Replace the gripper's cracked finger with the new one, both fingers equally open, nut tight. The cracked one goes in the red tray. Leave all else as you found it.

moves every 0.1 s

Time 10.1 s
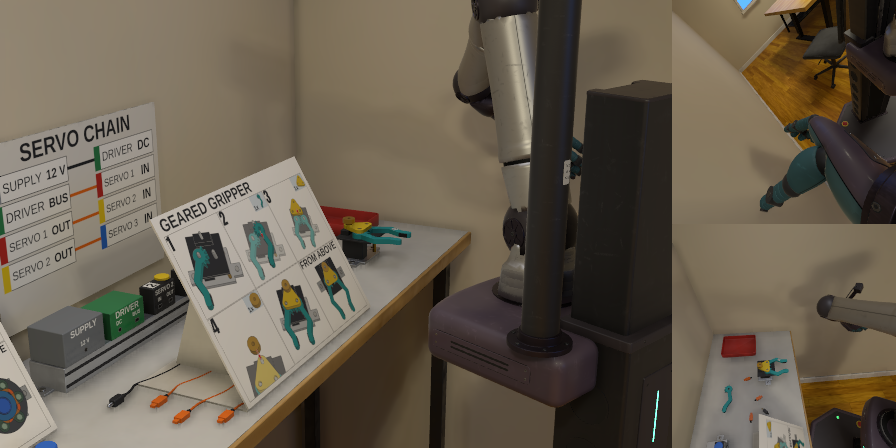C517 R616600696576544548533537413096t515488623i521606624m504606625r487607622l472604602e565527620

R501500499
R501498499
R501493499e500493500
R501485499e500485500
R500476500e500477500
R500469499e501473498
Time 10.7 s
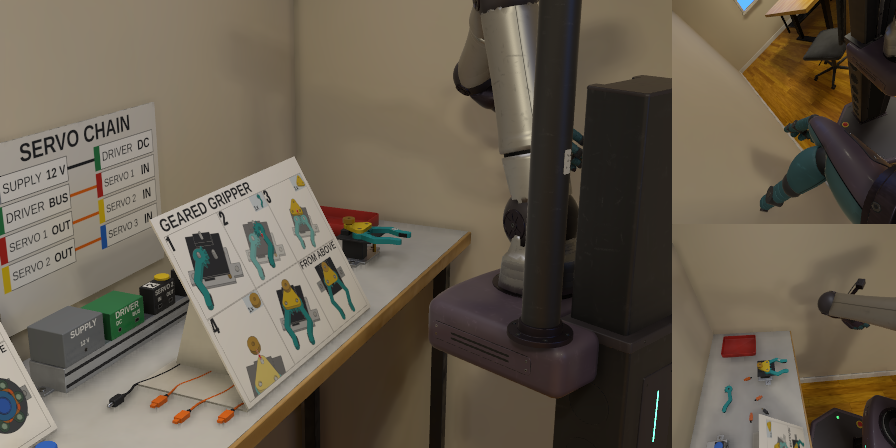C517 R616595696576544548533537413096t515488623i521606624m504606625r487607622l472604602e565524620

R500466499e501471497
R501467499e501471498
R501470499e500471500
R501472500e500471501
R501471500e500471500
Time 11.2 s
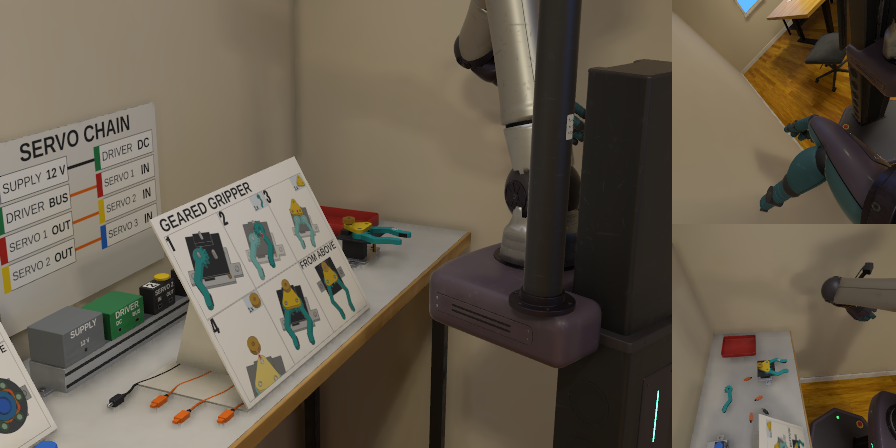C517 R616582696576544547533537413096t515488623i521606624m504606625r487607622l472604602e565512619

R501471500e500471500
R501471499e500471500
R501470499e500471500
R500471499e500471500
R500471499e500471500
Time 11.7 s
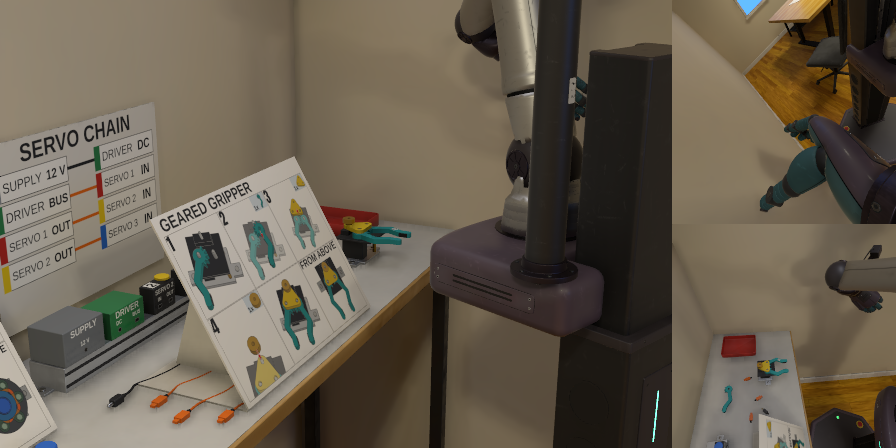C517 R616571696576544548533537413096t515488623i521606624m504606625r487607622l472604602e565501619

R500474499e499472501
R501479499e498473503
R501486499e498481503
hold
hold
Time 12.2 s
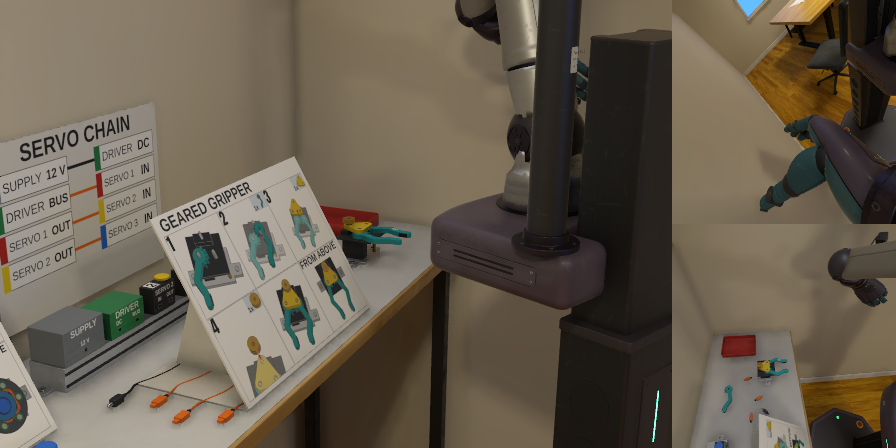C517 R616564696576544547533537413096t515488623i521606624m504606625r487607622l472604602e565491620

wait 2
Rm500497500
Ri498500500m500480498r500487501l500497502
Ri496500500m501453483r500460494l502476507
Ri495500500m502444459r502439468l506444494
Rm502461454r503449451l507439465
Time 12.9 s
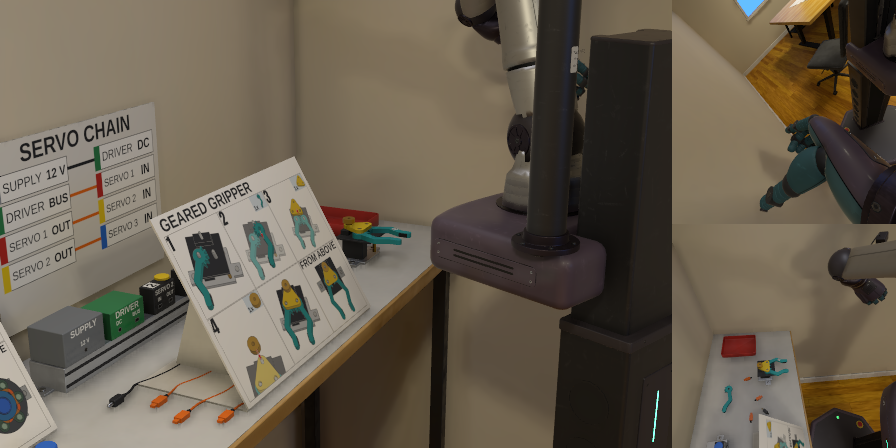C517 R616564696576544547533537413079t515488623i517606624m505559607r487564614l474576609e565491620

Ri498500500m501485467r502476453l504462454
Rr501496474l501491465
Rl500500488
Rr500500498l501500498
R501500500l501500498
R501503500502500501500l500501497
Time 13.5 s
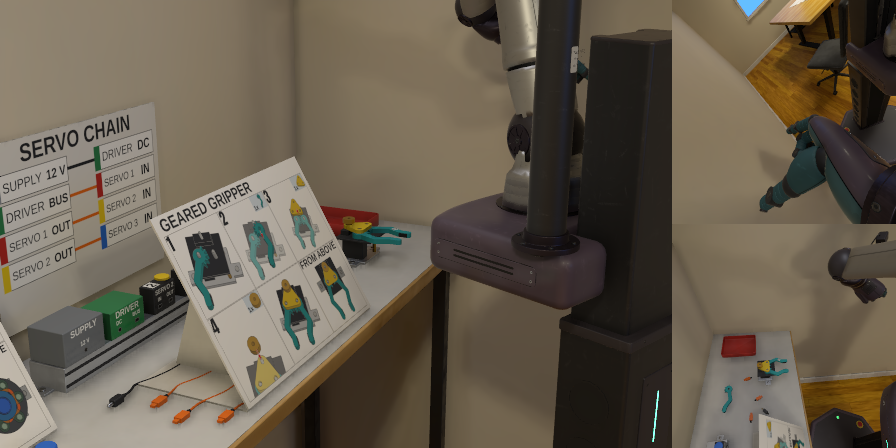C517 R616564696576544548533537413072t515488623i516605624m506544574r490540567l479538562e565491620

R501507502504500502500l500501497
R501512504507501503500
R501517506509501504500
R501522508512501506500
R501528509515502508500
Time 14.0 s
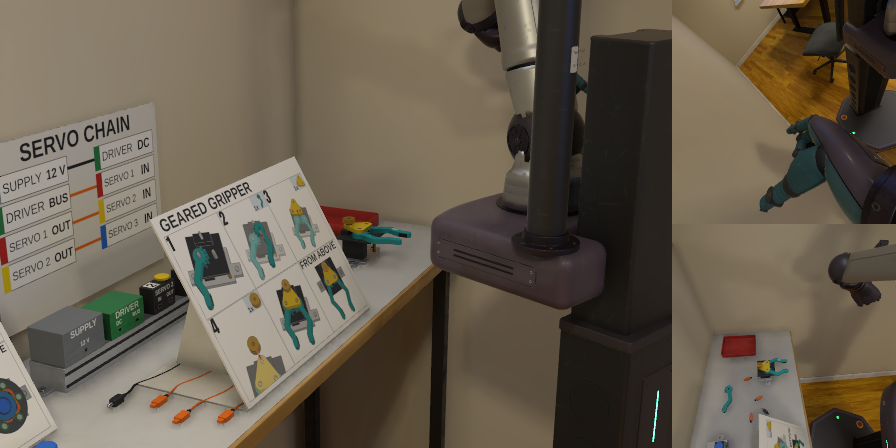C517 R616570699575542551530548417072t515488623i515605624m506544574r490540566l478539559e564492622

R500532510519503510500
R499537511522505512500
R497540512524506515500
R496543512526508517500
R494545512528510519500
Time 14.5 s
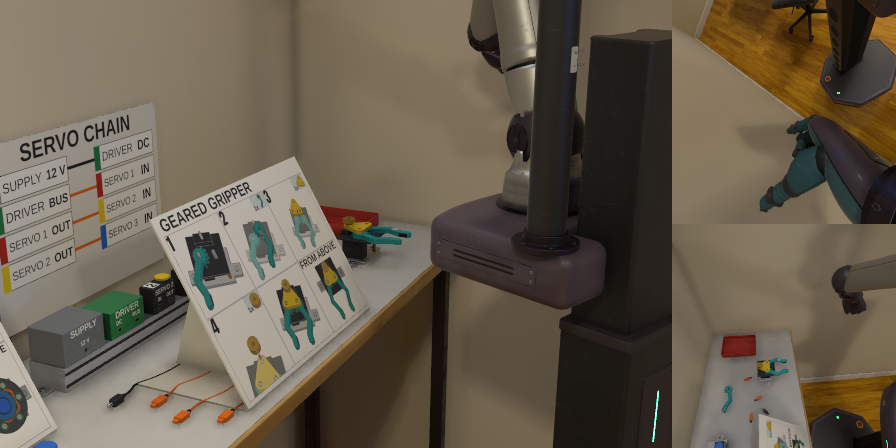C517 R615585704572537558513575435072t515488623i515605624m506544574r490540566l478539559e564493625

R492547512530512521500
R490547511531515524500
R489547510532517527500
R488544509533519529500
R487542509534521531500
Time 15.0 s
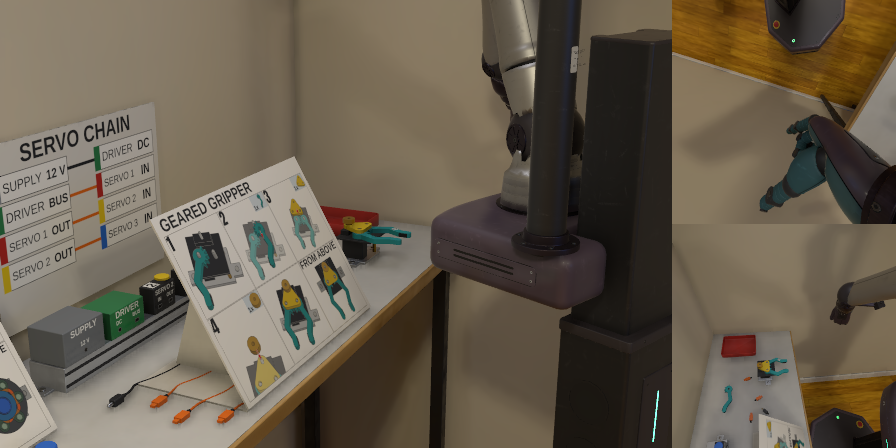C517 R610604709573536557474593475072t515488623i515605624m506544574r490540566l478539559e563495630

R487538508534524533500
R486533507534525535500
R487528507533526536500
R487522506533527537500e508506514
R487516506532526538500e507507515
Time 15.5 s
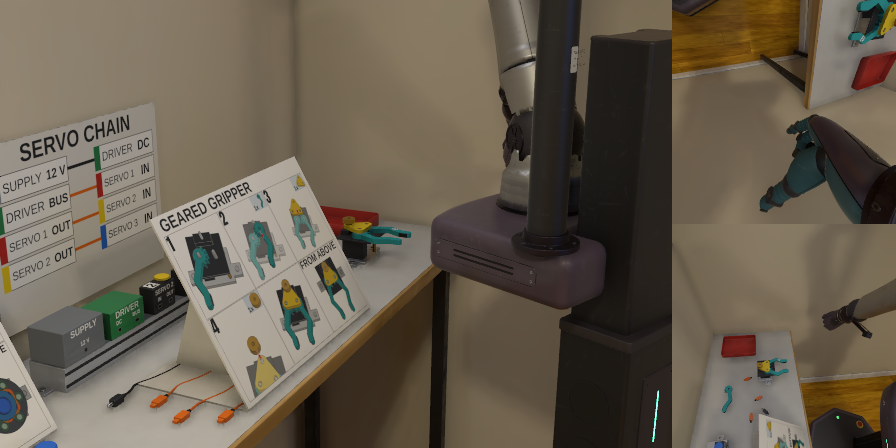C517 R605617712573546550435569531072t515488623i515606624m506544574r490540566l478539559e564498636

R484511505531525539500e504507514
R479507504530522540500e503508515
R471504502528519541500e501509515
R459501500525514541500e499509515
R445500497522508542500e496510515
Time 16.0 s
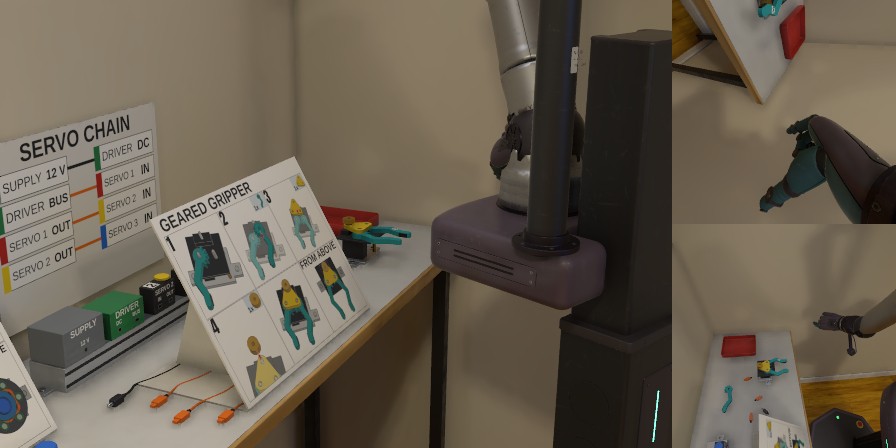C517 R593620714557563553427509567072t515488623i515606624m506544574r490540566l478539559e565501642

R430499492518502542500e493510514
R416499485514497542500e489512514
R405497476509492542500e486511512
R399496467505488542500e484512512
R398494459501485541500e483512510
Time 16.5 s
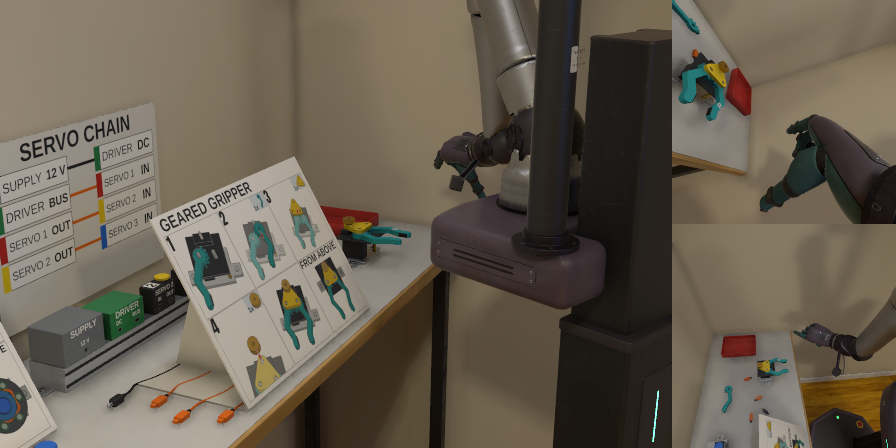C517 R557620707512575565433458561072t515488623i515606624m506544574r490540566l478539559e561505646

R404492452498484539500e482512509
R413489449496484536500e483511507
R426488449495485532500e484510506
R439487453494486527500e486509505
R453488459494488522500e488508504
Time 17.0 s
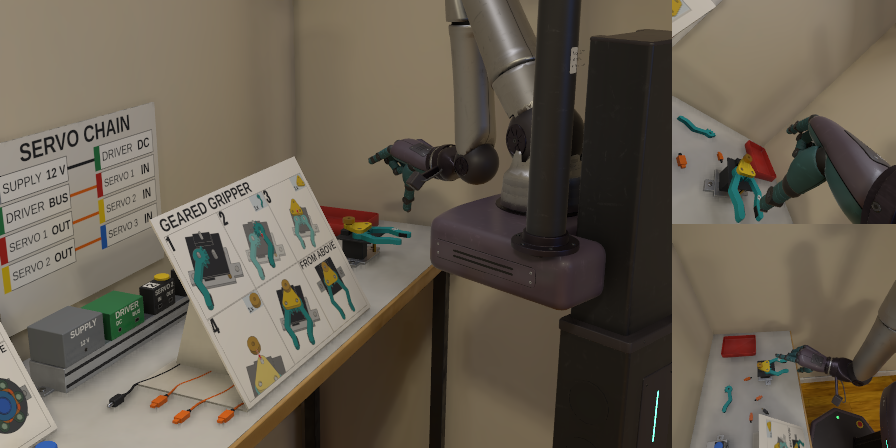C517 R523615688465573559447433552072t515488623i515606624m506544574r490540566l478539559e554509649

R465489467495491517500
R477492476496494512500
R488495486498496507500
hold
hold
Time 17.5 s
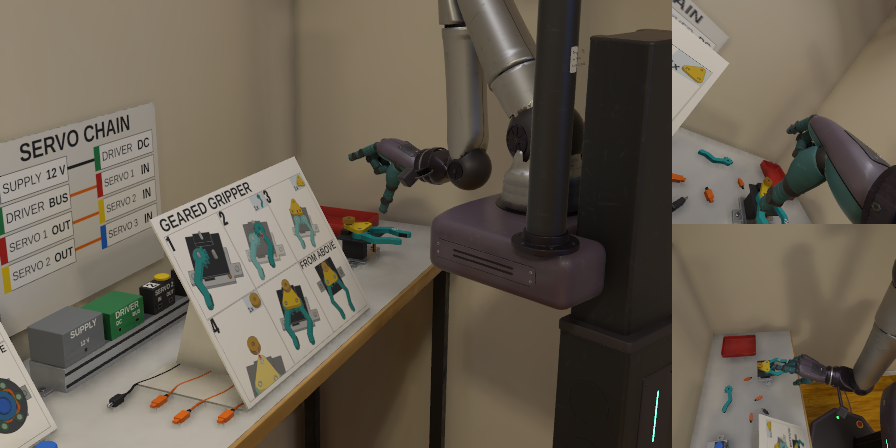C517 R515613680452570553453428551072t515488623i515606624m506544574r490540566l478539559e552510649

hold
hold
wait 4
R501499499 B501496500
B503484500
R502499500 B505468500
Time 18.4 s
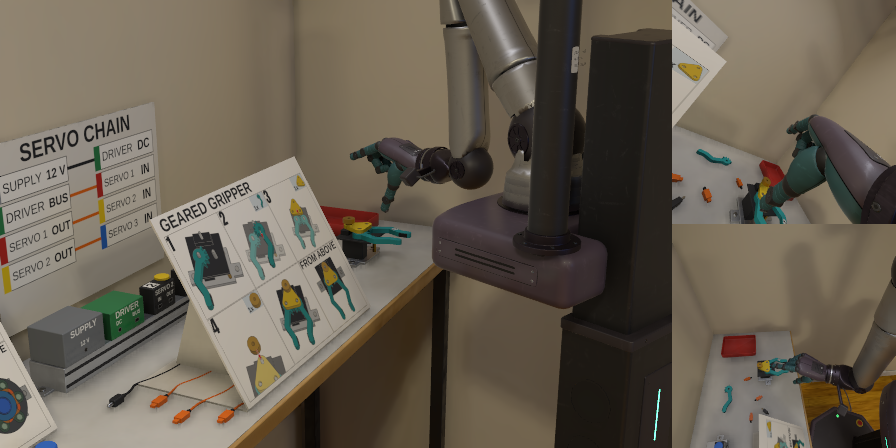C517 R516613682452570553452428551072t515488623i515606624m506544574r490540566l478539559e553510651

B507454500
B509446500
B509445500
B508452500
B506465500
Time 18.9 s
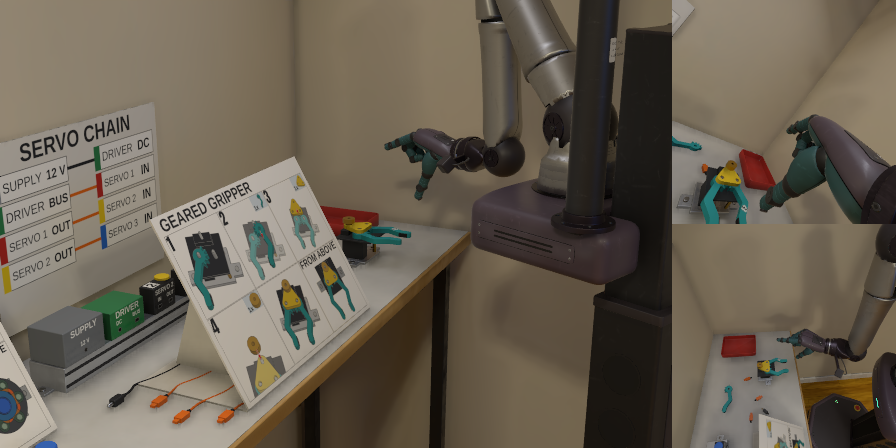C517 R534613703451570553453428551072t515488623i515606624m506544574r490540566l478539559e570510671

B503482500
hold
hold
hold
hold
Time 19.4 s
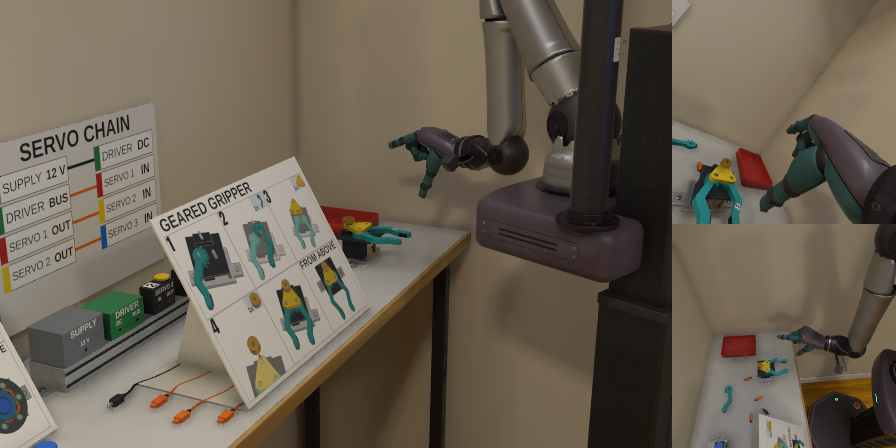C517 R535613704452570553453428551072t515488623i515606624m506544574r490540566l478539559e572510674

hold
hold
hold
R499500500499502500500t500502501i500498501
R497501501498504499500t500512501i500489501
R490504504495511496500i500488501
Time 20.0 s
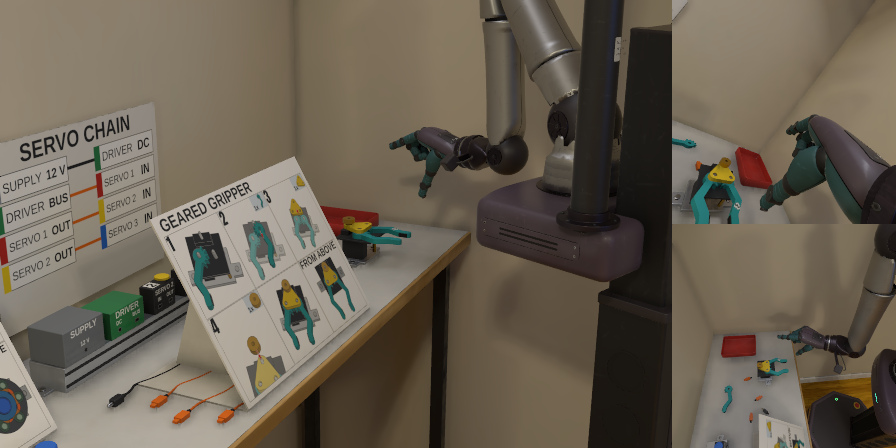C517 R535613705453570553453429552067t515490624i515601625m506544574r490540566l478539559e572510674

R484506506491517494500t500513501i500487500
R477509509487525492500i500488500
R472510510483531491500t500506498i500486500
R469513511480535491500t500509499i500488500
R466514511477538492500t500511500i500495500
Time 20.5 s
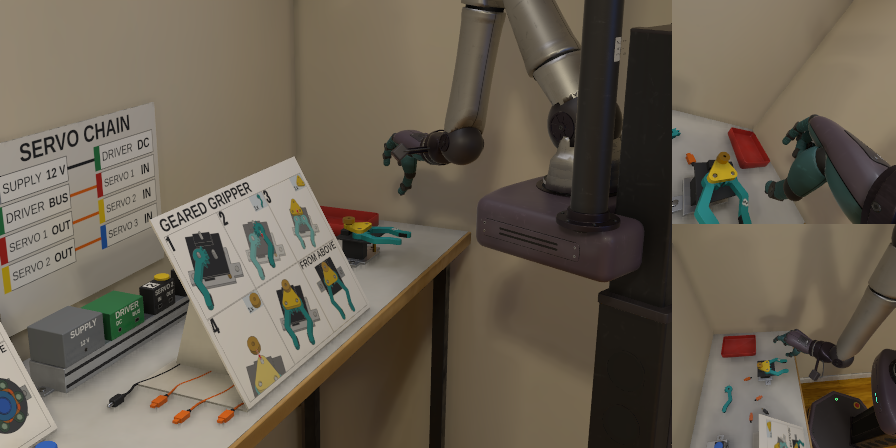C517 R528617710478583552468444576040t515507624i515579625m506544574r490540566l478539559e567504663

R464515512474539495500t500504500i500496500
R462516513473541498500t501518498i502481496m501500498r500500498l501500498e480510499
R461516514472541500500t500503500i500499500m501500500r500500499l501500500e481519514
R463518514472542503500i499502500
R467517513474539505500t499496501i498510502m500500501r500500501l500500501
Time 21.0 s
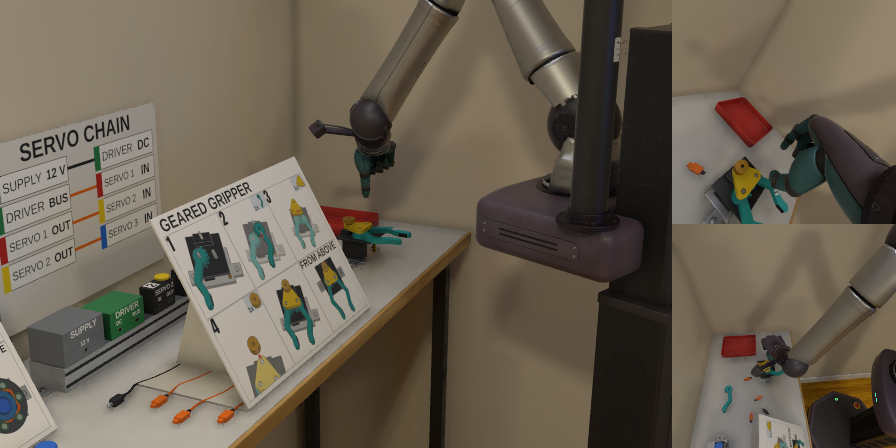C517 R514624715502597524516476596025t515518624i516573625m507544574r490540565l479539559e559508662

R473515511477534506500
R481511509483526505500
R488507506489517504500
R494504503494510502500
R498501501
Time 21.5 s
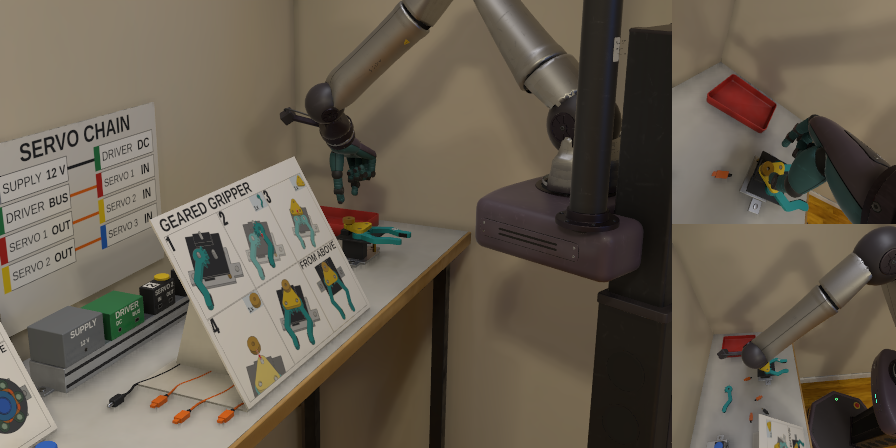C517 R505629717500600501549499587028t515517625i515577626m507544574r490540566l479539559e556517671

hold
hold
hold
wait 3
R502500500500502500500
R502500500500505500500
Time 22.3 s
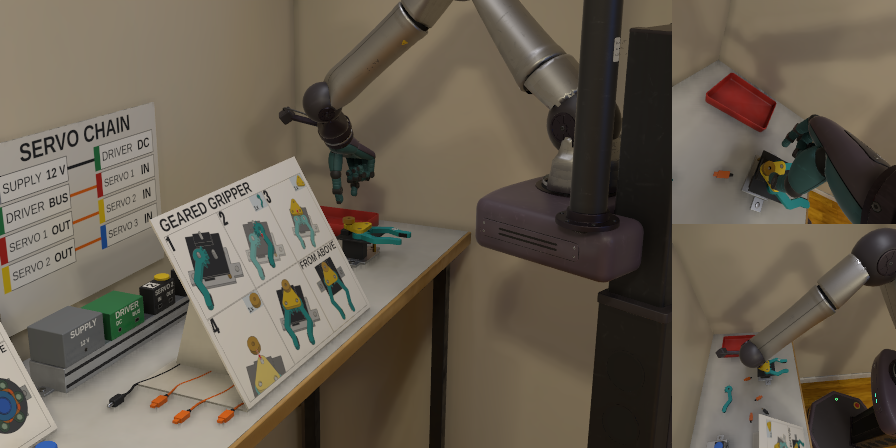C517 R505629717500600500551500586028t515517625i515577626m507544574r490540566l479539559e555518672

R502501499500513500500
R501502499500522500500
R501504498500533500500
R502506498500542500500
R503507498500549500500
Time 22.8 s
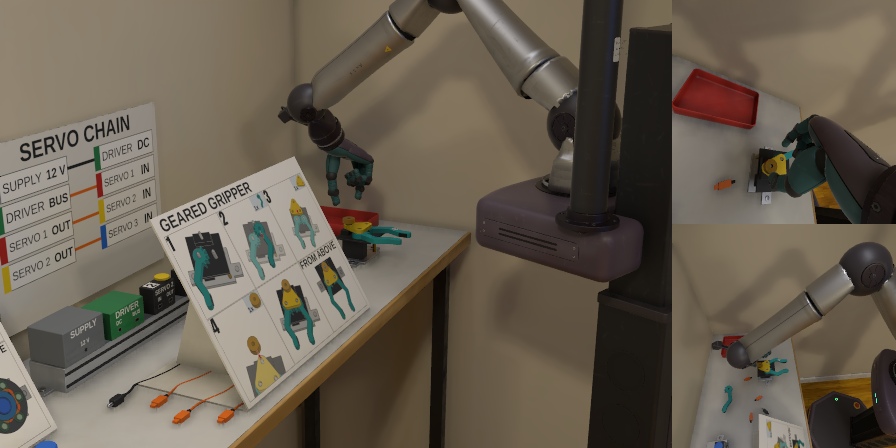C517 R505631717500600500580500560028t515517625i515577626m507544574r490540566l479539559e551523674

R503507497500552500500
R503507497500552500500
R503506497500551500500
R503505498500545500500
R502504498500538500500
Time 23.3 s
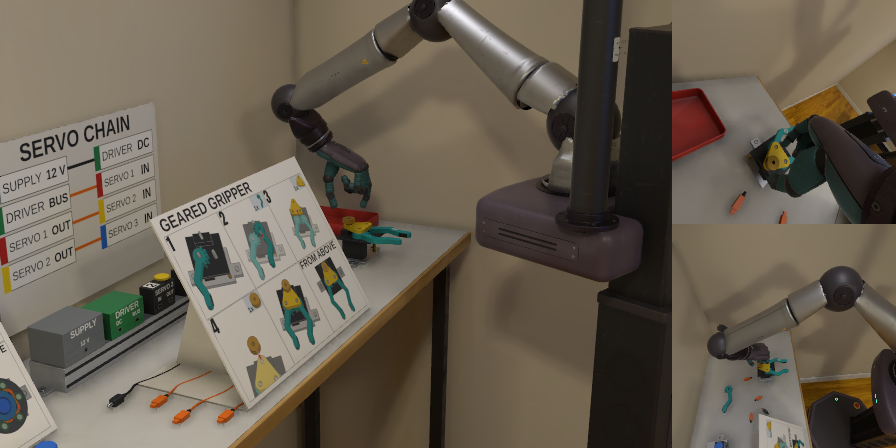C517 R506633716500600500600500496028t515517625i515577626m507544574r490540566l479539559e546536679

R502503498500526500500
R502502499500516500500
R502501499500508500500
hold
hold
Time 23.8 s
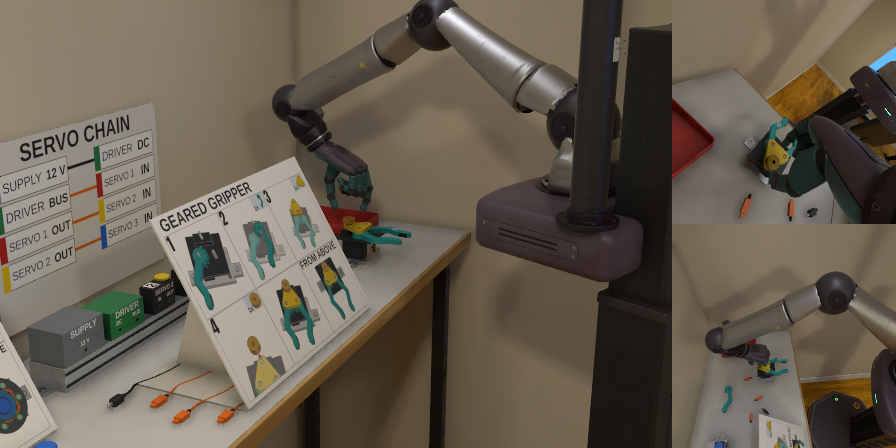C517 R506634716501600500597500476028t515517625i515577626m507544574r490540566l479539559e545540682

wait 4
R501500500t501505499i501496499
Rt501515497i502485497m500500498r500501498l500500498
R501502500t501507499i501494499m499500500r500500499l501500500
R501504499t501515497i501486497m500500498r500500498l500501498
R501507499t499493502i499507502m500500501r500500501l500500501
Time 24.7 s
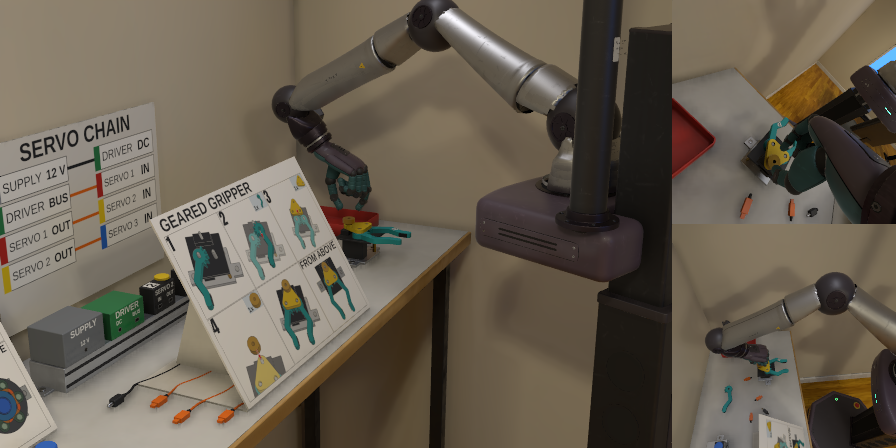C517 R506635716500600500597500477011t516528623i516566624m506544573r490540565l479539558e545541682

R501509499
R501510499e496506499
R501510499e496506499
R502509499e496506500
R502509500e498506501
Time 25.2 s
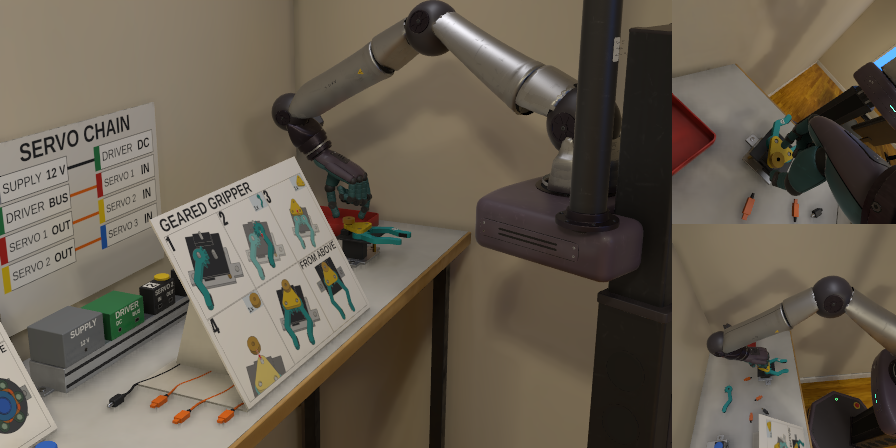C517 R506639715501600500597500477023t515521625i515573626m506544574r490540566l478539559e544543682

R502507500e498505501
R501505500
hold
hold
hold
hold
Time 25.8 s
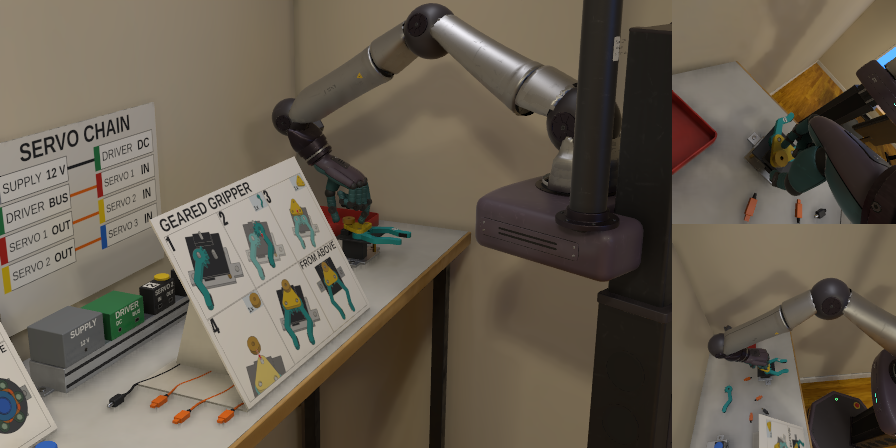C517 R506641715500600500597500477023t515520625i515573626m506544574r490540566l478539559e544544682

Rt501507500i500494500
hold
Rt500507500i499494500
Rt500506500i500494500
Rt499505500i500494500
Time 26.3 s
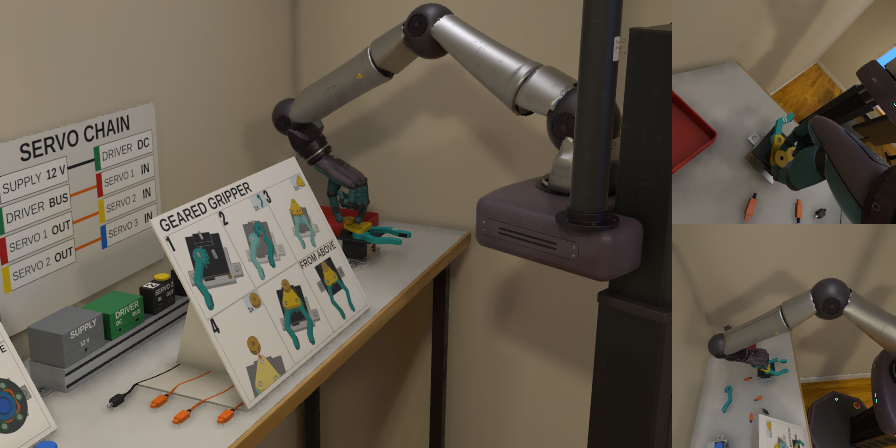C517 R506641715500600500597500477011t515528625i515566626m506544574r490540566l478539559e544544682

Rt500500499i501493500
Rt500504499i500495499
Rt501511497i502489497m500500498r500500498l501500499
Rt502518495i503484494m500500497r500500497l501500497
Rt502519494i503483494m500500497
R501499500500494501500t502520494i502482494m500500497r500500497l501500497
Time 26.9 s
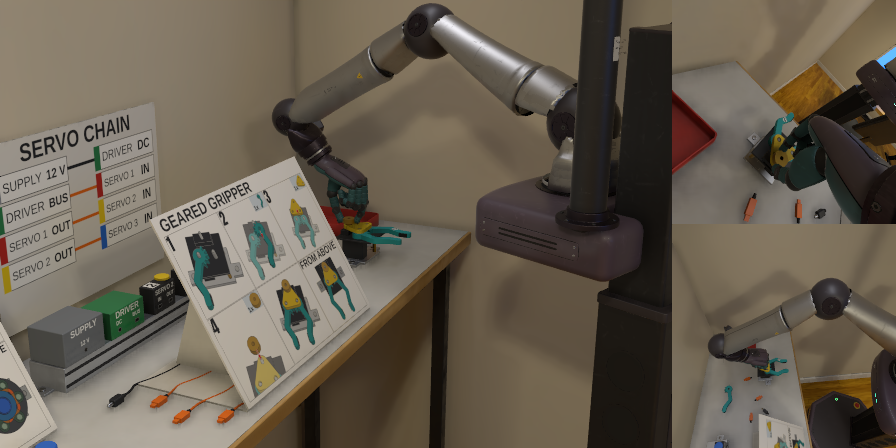C517 R506641715501600500597500477009t515530624i516563626m506544571r490540563l479539557e544544682

R501499500500483501500t502519494m500500497r500500497l501501498
R501499500500467500500m500500497l501501498
R501499499500452500500m500500497r500500497l500500498
R501499500500440500500
R502499500500434500500m500500497r500501497l500500498e511461483
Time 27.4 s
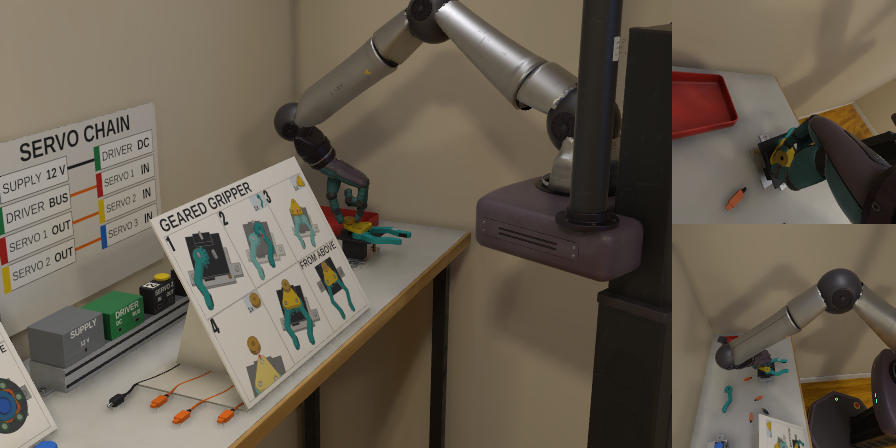C517 R506641715500600500595500530008t516530624i515563626m507544567r490540559l479539553e544537679

R502499500500432500500
R502499500500432500500m500500497r500501498l500501498
R502498500500432500500
R502498500500432500500
R501499500500432500500m500501499r499501499l500501499
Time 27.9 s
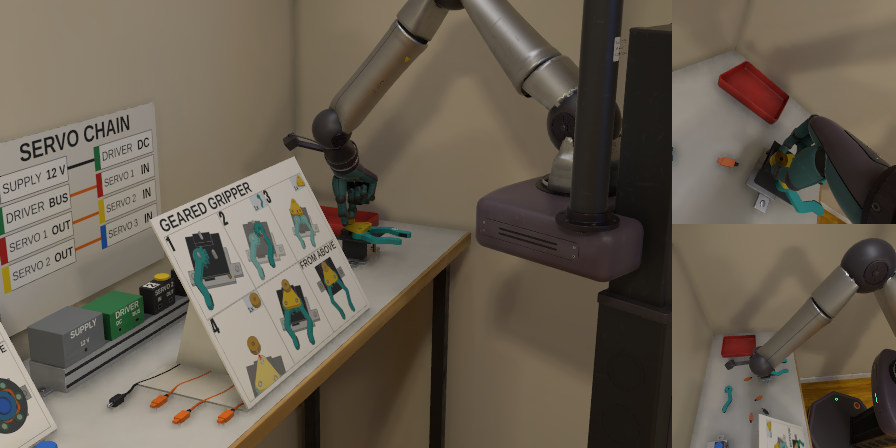C517 R506641716500600500532500595009t516529624i515562626m507544564r490541557l478540551e552522674

R501499500500432500500
R501499500500432500500
R502499500500432501500
R502499499499432501500
R502499499499432501500t500519494r500501499
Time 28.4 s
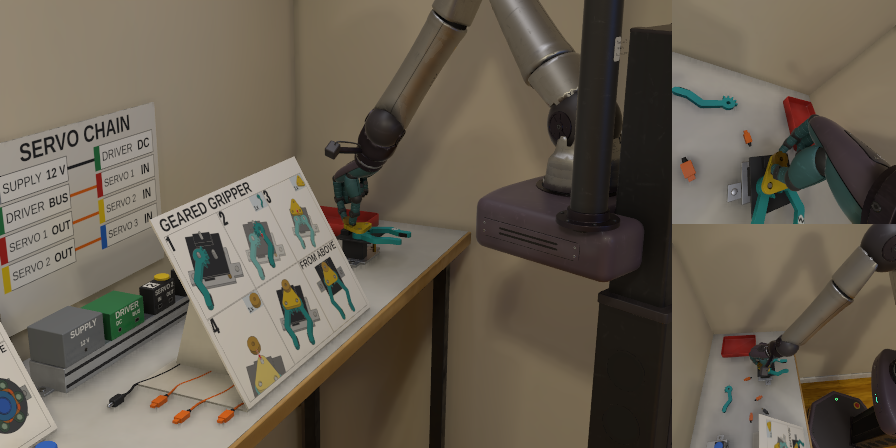C517 R506641716500600500442500582009t516529625i515562626m507545563r490542556l478541551e565514675

R502499499499432500500
R502499500499432501500
R502499500500433501500e551531540
R502499501499433501500
R502499501500432501500
